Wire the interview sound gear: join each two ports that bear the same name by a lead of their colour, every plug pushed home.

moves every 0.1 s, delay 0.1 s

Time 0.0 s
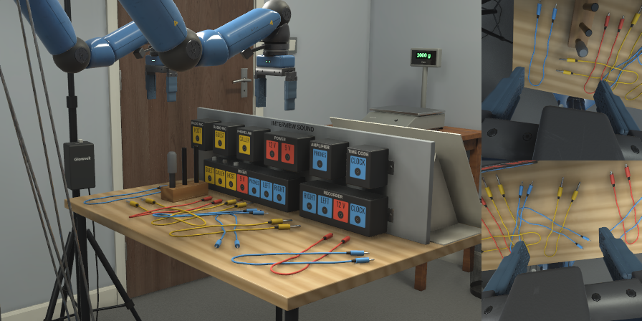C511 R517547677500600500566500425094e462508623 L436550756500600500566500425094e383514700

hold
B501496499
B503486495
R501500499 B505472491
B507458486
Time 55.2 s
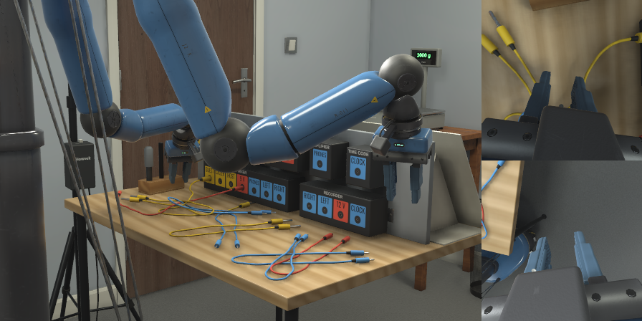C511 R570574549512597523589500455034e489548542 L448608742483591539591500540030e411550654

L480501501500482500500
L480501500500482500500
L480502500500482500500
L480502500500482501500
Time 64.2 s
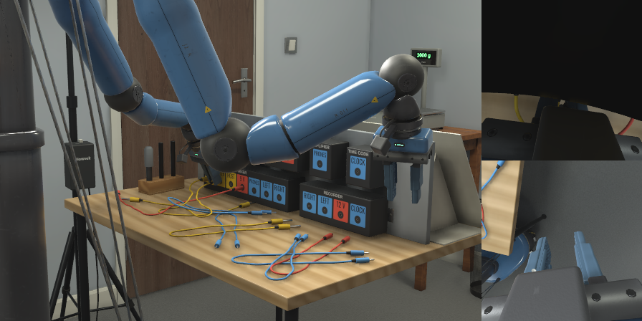C511 R570574549512597523589500455034e489548542 L476614762533591527563500422013e420537679

hold
hold
hold
hold
hold
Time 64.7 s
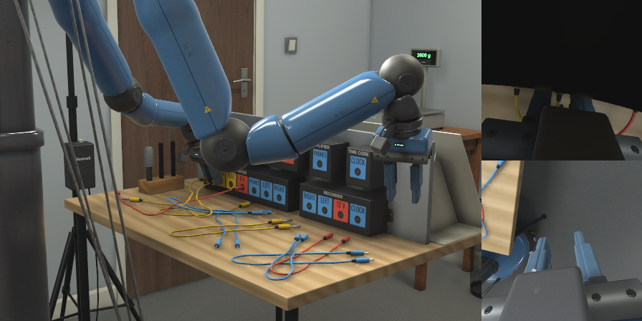C511 R570574549512597523589500455034e489548542 L476614762533590527563500422026e420538679

L499498499
L496489496
L494480491500500500504
L499479481500502500500
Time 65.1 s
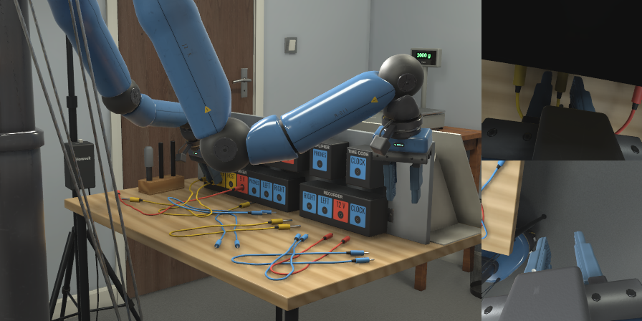C511 R570574550512597523589500455034e489548542 L475612761534590528563500422026e419539677

L506485470499504500500
L515494461499505500500
L521500456500506500500
L523503455500506500500
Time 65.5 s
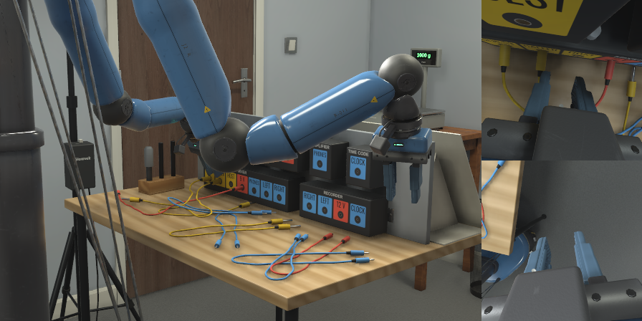C511 R570574549512597523589500455034e489548542 L478606749535590525559500419030e415545666

L523503455500506500500
L523503455500506500500
L523503455499507500500
L523503454499507500500
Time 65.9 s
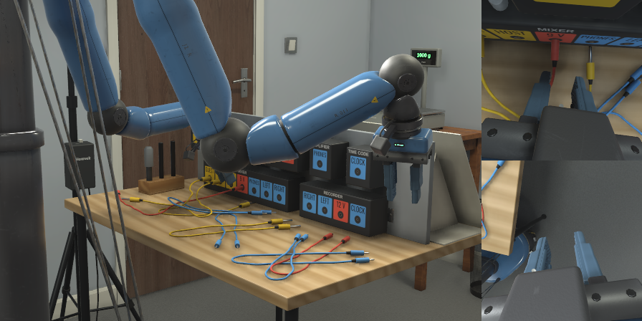C511 R570574549512597523589500455034e489548542 L488607729537590523551501414030e414549655

L523503454500506500500
L523502455500506500500
L522502455499506500500
L522503455499506500500
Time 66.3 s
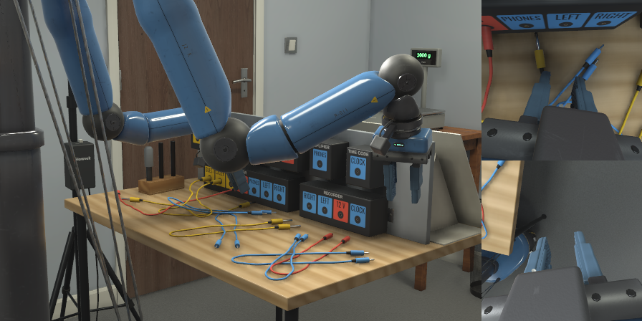C511 R570574549512597523589500455034e489548542 L498608709538590519543501410030e413551648

L522503455500507500500
L523502456500507500500
L522502458499506500500
L517502466499505500500
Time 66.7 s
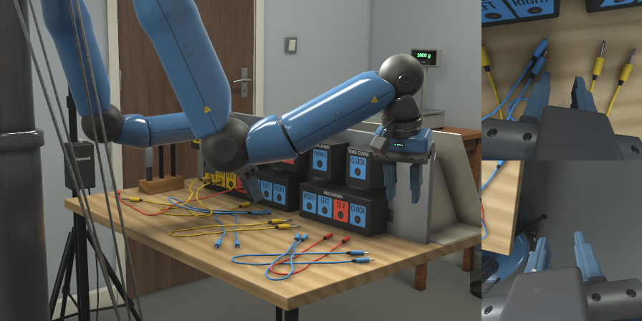C511 R570574549512597523589500455034e489548542 L508609689539591515534501406030e414551643

L512501476
L506501488500502499500
L502500496
hold
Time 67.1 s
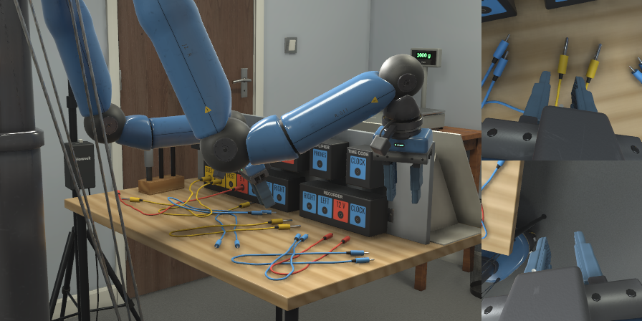C511 R570574549512597523589500455034e489548542 L513610678540591513529500404030e416551641

hold
hold
hold
L505508502
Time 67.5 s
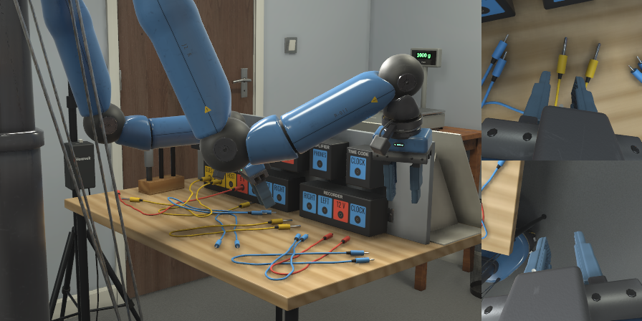C511 R570574549512597523589500455034e489548542 L513610678541591512529500404030e415551641

L510517503500499501500
L512522504
L512523504
L507520502
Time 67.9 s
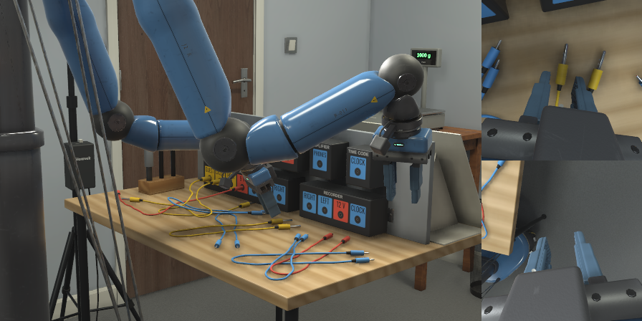C511 R570574549512597523589500455034e489548542 L518618679540591512530500404030e420550643

L502513500
L500506500
hold
hold
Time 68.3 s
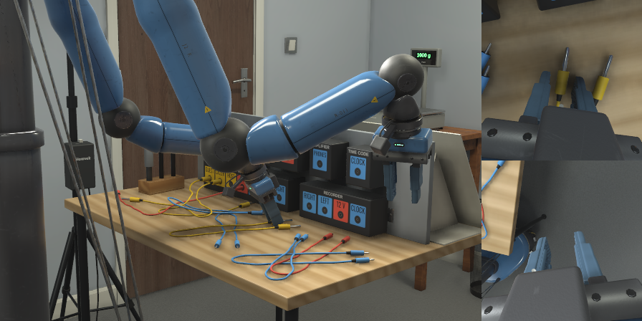C511 R570574549512597523589500455034e489548542 L519623679540591512529500404030e424549644

L500501500500500500469
hold
hold
hold
hold
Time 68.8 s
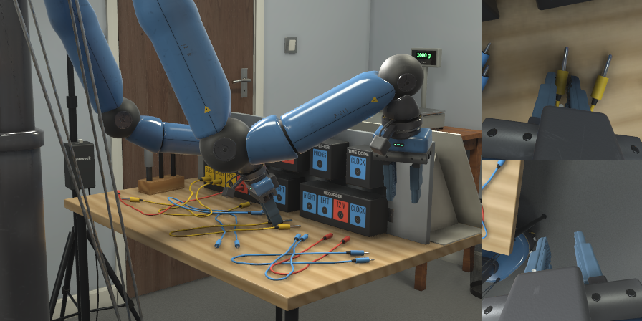C511 R570574549512597523589500455034e489548542 L519623679540591512529500404014e424549644

hold
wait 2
L500488501
L498475501500499500500
L491466504500498500500
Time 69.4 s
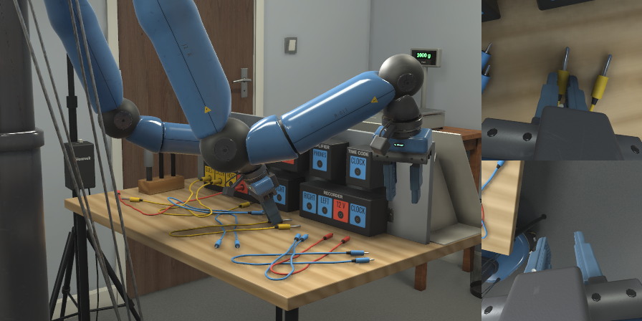C511 R570574549512597523589500455034e489548542 L519621679540591512529500404013e423549644

L481465508500496500500
L470470514500494500500
L461478519500492500500
L457483523500491500500
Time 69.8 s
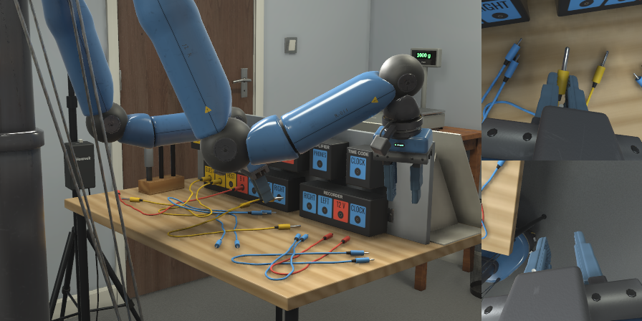C511 R570574549512597523589500455034e489548542 L511607683539591515535500406013e415551642

L458486526500490500500
L460489531500490501500
L462492534500491501500
L464495536500491500500
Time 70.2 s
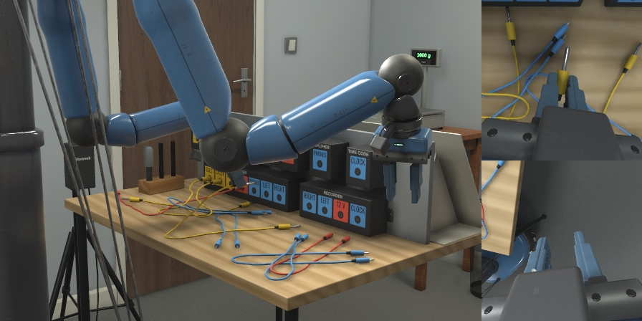C511 R570574549512597523589500455034e489548542 L493600694537591520548500412013e405553639

L465498538501490500500
L466499539501491501500
L468500540500492501500
L473505543500495500500
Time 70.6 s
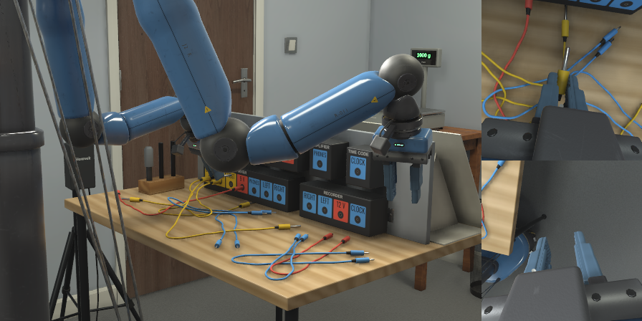C511 R570574549512597523589500455034e489548542 L478599711534591525559500419013e402554640

L479511545
L487516544500499501500
L495520542
L507524535
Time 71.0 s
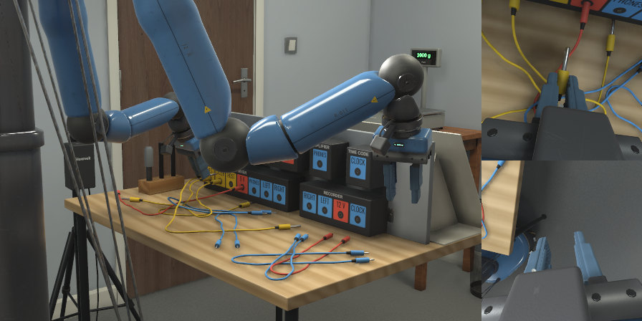C511 R570574549512597523589500455034e489548542 L468603730532591526563500422013e405552648

L518525526
L521518518
L517510513
L510504506
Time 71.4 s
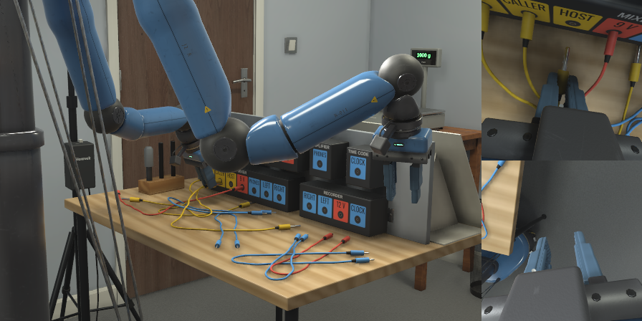C511 R570574550512597523589500455034e489548542 L474613743532591526563500422013e413548661

hold
hold
hold
L504499503501501499500
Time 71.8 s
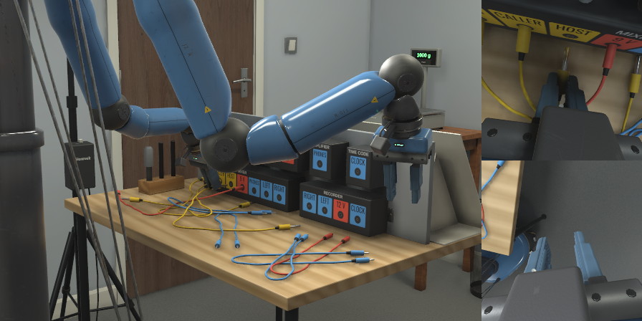C511 R570574549512597523589500455034e489548542 L476614744532591526563500422013e415547663

L509499507
L510499507
L508500506
L509500508
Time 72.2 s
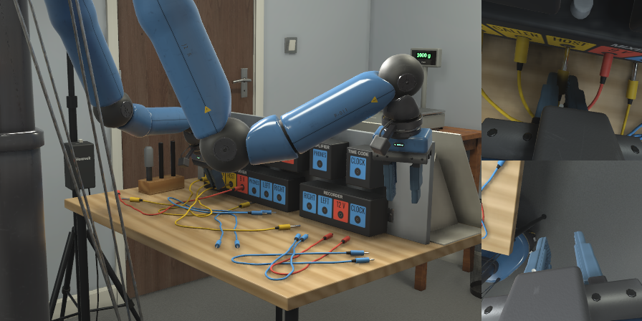C511 R570574549512597523589500455034e489548542 L479614746533591527562500422013e417545665

L512499510
L511499509
L509499507
L509499507501500499500
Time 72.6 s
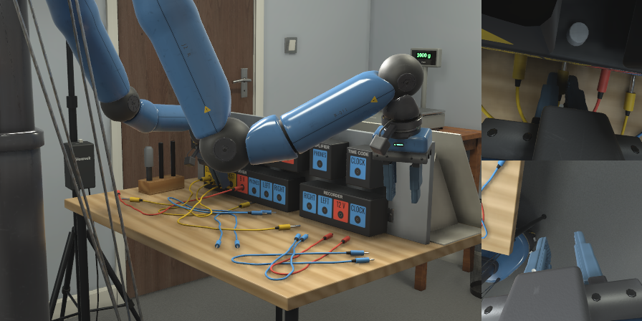C511 R570574549512597523589500455034e489548542 L483614749532591526563500422013e420542670

L510499509501500498500
L511498509
L510498508502500498500
L510498508
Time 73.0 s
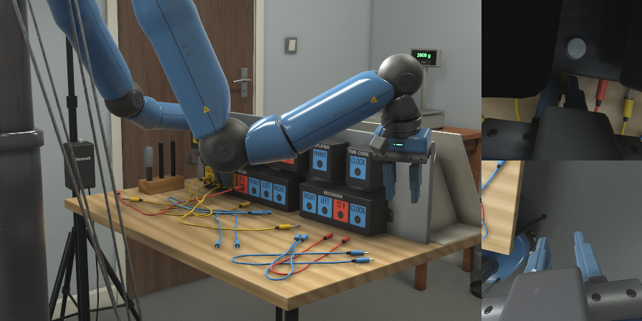C511 R570574549512597523589500455034e489548542 L485614751532591526563499422013e422540673

L509498508
L504499504
L500499500502500499500
L500499499
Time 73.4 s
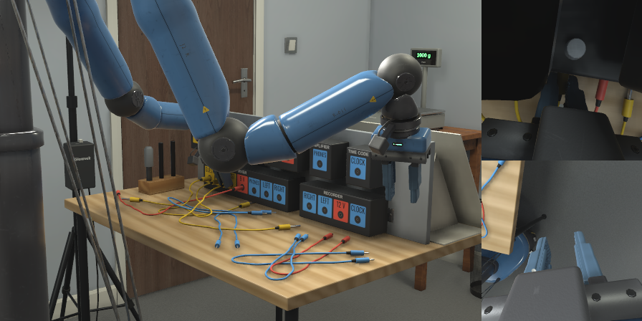C511 R569574549512597523589500455034e489548541 L485614751532591526563500422013e422540672

L500499499500501499500
hold
L501499500
hold
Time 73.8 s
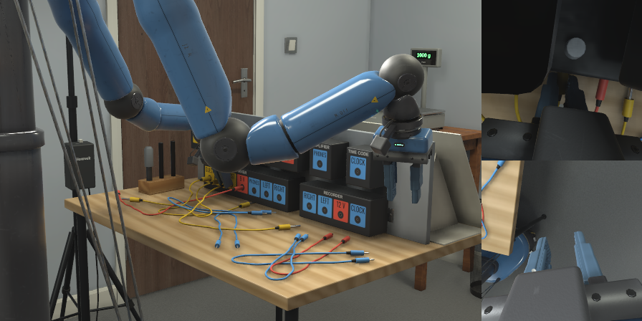C511 R570574549512597523589500455034e489548542 L485614751533591526563500422013e422541672

L501499499501500499513
hold
hold
hold
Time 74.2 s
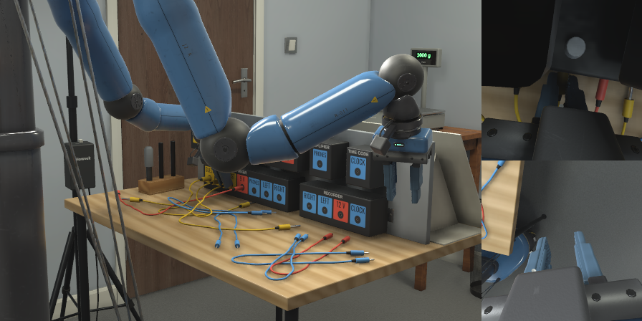C511 R570574550512597523589500455034e489548542 L485614751533591527563500422013e421541671

hold
hold
L498498500
L495488497
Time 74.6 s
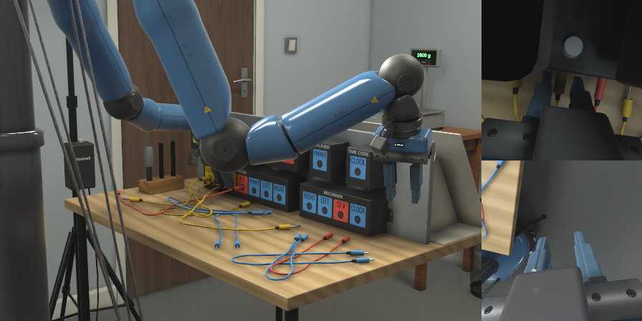C511 R570574549512597523589500455034e489548541 L485614751533590527563500422026e421541671

L493478491500501500500
L497480481500506500500
L505488471500512501500
L512496464500516501500
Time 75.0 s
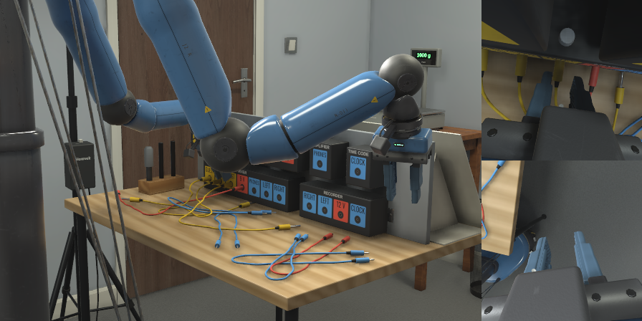C511 R570574550512597523589500455034e489548542 L483607746535590526560500420026e418545666

L516502462499518500500
L517505461499519500500
L517505461500519500500
L516505460500519500500
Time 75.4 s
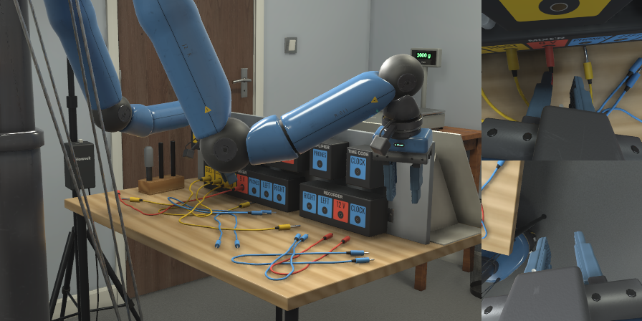C511 R570574549512597523589500455034e489548542 L489607730539591516537500407026e416548659

L516504460500519500500
L516504460499518500500
L516504463499517499500
L512503470500515499500
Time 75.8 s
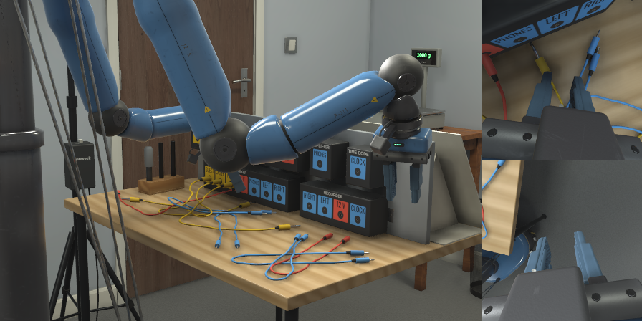C511 R570574549512597523589500455034e489548542 L497609712542591504509501400026e416549654

L508502478500511500500
L504501488
hold
L500500500500501500500
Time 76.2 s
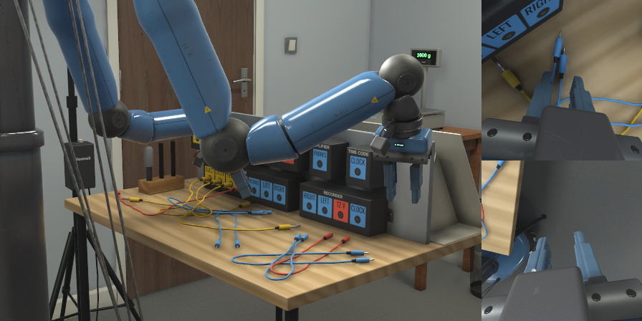C511 R570574549512597523589500455034e489548542 L501610702542591497493500400026e416550651

hold
hold
L497509499499497500486
L494519498499495500500
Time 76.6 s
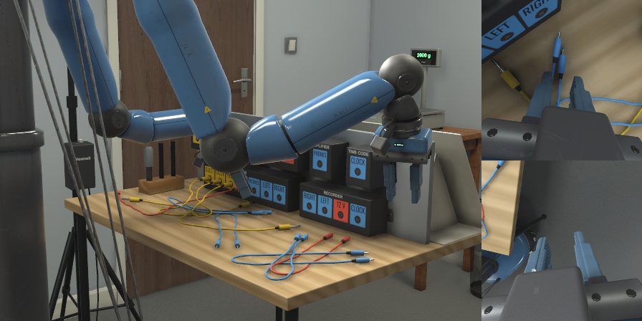C511 R570574549512597523589500455034e489548542 L501610702542591497492501400026e416550651

L494523498500495500500
L495521499500496500500
L497517499
L499513500500499500515
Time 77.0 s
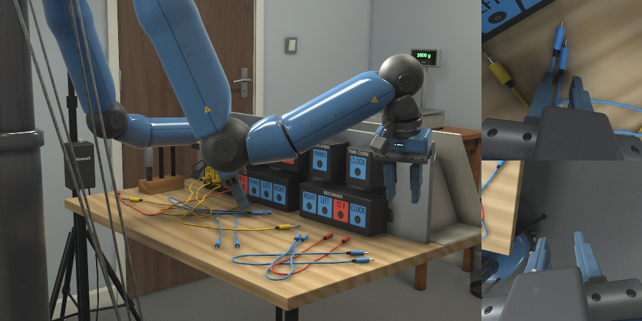C511 R570574549512597523589500455034e489548542 L498619702542591499499500400017e415550650

L500506501
L500502501
hold
L500502502500500500487
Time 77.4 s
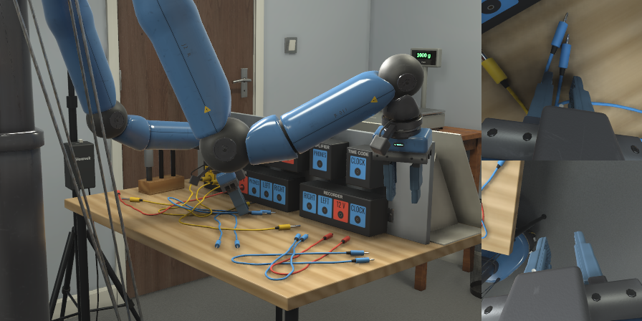C511 R570574549512597523589500455034e489548542 L498622702542591500499500400031e415550651

hold
hold
hold
hold
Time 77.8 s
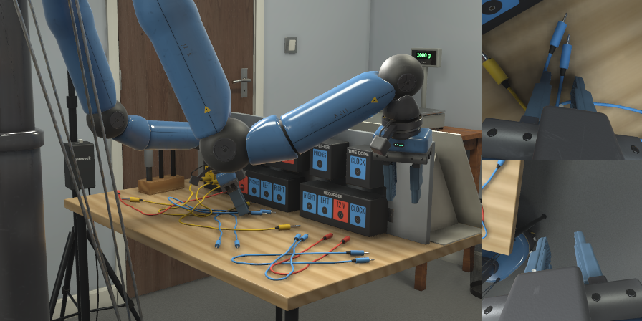C511 R570574549512597523589500455034e489548542 L498622702542591500499500400021e415550651

hold
L501500500
L506500500
L511500500
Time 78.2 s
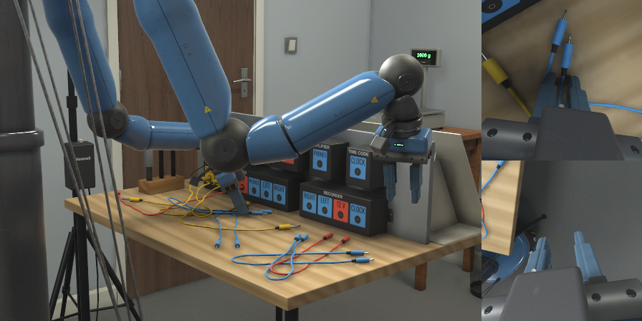C511 R570574549512597523589500455034e489548542 L498623702542591500500500400018e415550651

L513500500
L513500499
L513500500
L511500500
